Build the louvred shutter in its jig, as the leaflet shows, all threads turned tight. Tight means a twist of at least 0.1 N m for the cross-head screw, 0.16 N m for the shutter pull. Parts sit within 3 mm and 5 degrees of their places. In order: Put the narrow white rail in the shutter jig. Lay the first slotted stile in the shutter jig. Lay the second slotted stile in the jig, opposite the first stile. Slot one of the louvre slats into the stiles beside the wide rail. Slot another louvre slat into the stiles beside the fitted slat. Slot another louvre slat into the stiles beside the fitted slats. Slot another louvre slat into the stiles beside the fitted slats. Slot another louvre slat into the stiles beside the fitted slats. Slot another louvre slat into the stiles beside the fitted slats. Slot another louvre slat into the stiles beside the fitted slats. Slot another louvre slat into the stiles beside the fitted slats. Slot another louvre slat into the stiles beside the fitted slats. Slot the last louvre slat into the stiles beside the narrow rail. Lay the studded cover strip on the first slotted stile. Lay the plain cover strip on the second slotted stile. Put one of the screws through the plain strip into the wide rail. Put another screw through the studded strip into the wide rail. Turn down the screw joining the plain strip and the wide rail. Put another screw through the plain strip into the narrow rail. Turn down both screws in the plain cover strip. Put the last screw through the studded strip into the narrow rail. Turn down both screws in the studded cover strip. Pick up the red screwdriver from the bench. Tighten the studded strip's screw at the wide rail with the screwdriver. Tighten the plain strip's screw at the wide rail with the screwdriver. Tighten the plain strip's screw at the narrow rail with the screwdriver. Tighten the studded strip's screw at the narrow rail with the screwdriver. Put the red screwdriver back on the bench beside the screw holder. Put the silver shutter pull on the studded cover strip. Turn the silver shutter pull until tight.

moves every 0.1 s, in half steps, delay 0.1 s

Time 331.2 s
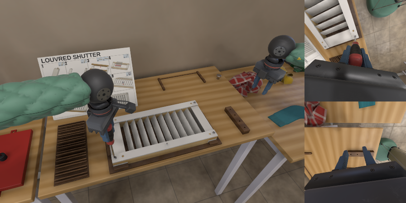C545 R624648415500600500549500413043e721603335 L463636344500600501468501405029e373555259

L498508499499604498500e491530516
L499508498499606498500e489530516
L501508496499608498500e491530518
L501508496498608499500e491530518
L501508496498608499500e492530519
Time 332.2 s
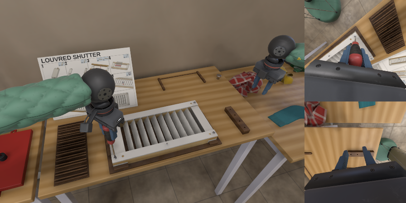C545 R624648415500600500549500413043e721603335 L464637345500600501422499563029e369567263

L500508494498610499500e499524518
L500508494498610499500e497524516
L499506496498608499500e497524516
L499502496500606500500
L499502496500610500500e497522512
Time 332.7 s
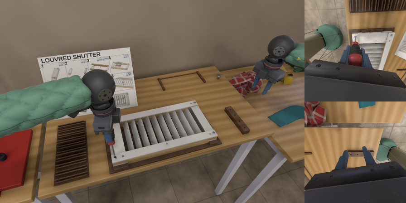C545 R624648415500600500549500413043e721603335 L464637344499600500510500600029e367572264

L499502496500606500500
L499502496498610499500e497520512
L497504495498608499500
L497504495498610499500e495520509
L497504495498602499500
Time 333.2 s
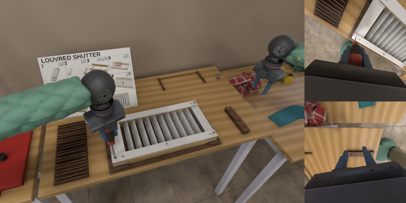C545 R624648415500600500549500413043e721603335 L464637344499600501588500548029e366577265

L499504496498568499500
hold
L499504496
hold
L499502496
L499498496500500500500
L499490496500496500500
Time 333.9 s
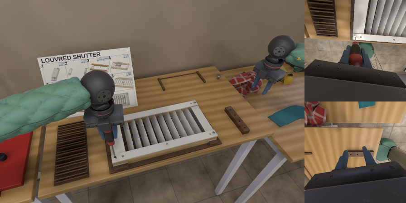C545 R624648415500600500549500413043e721603335 L464637344499600501599500512029e365579265

L499472496498496499500e505484504
L499454498498492499500e506476502
L497450503500480500500
L495456511500466500500
L492472519500446500500
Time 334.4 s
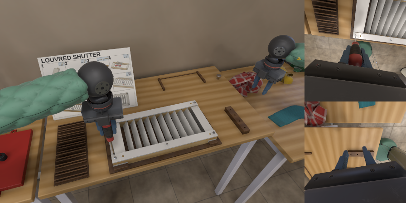C545 R624648415500600500549500413043e721603334 L464629344500600500597500524029e366574264

L491488524500430500500e510482515
L490496528502420501500e512478516
L489494532502412501500e513480518
L489496532500410500500e514482523
L489498532500410500500e514484523
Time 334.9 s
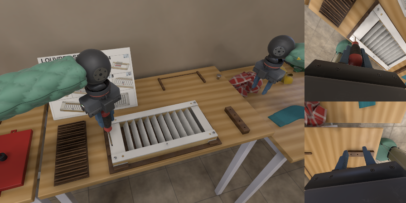C545 R624648415500600500549500413043e721603335 L461626351500600500565500576029e368570266

L489498532502408501500e514482523
L489496532502408501500e514484523
L489496530500408500500e516480523
L489498530500408500500e516482523
L490496533502410501500e518480524
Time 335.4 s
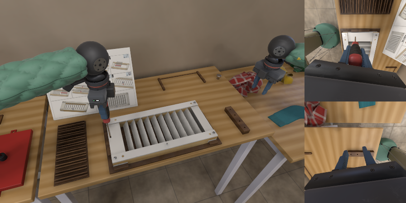C545 R624648415500600500549500413043e721603334 L459626362500600499479501598029e372564270

L489496532502408501500e518478524
L489496530500410500500e518480524
L489496532501410498500e520480525
L489498532500410500500e520478525
L489496530502410501500e522478525
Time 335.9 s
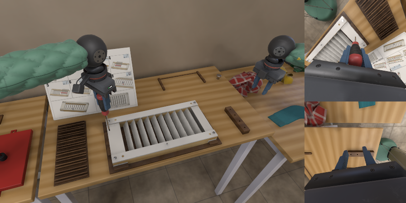C545 R624648415500600500549500413043e721603334 L456626370500600499417500556029e375559273

L489496532502408501500e522478525
L491496531500408500500e523478528
L489496532500408500500e525476528
L489498532502410501500e526476526
L489496530502412501500e526478526
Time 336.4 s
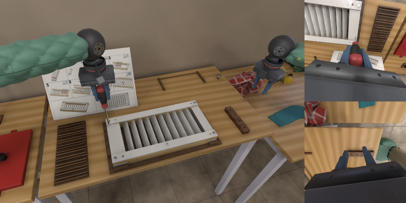C545 R624648415500600500549500413043e721603334 L453626380500600499405500468029e382551278

L490496528501416498500
L490496526501424498500e508510529
L489500522500432500500e506516531
L491502518502442501500e511504526
L493502517502450501500e517494526
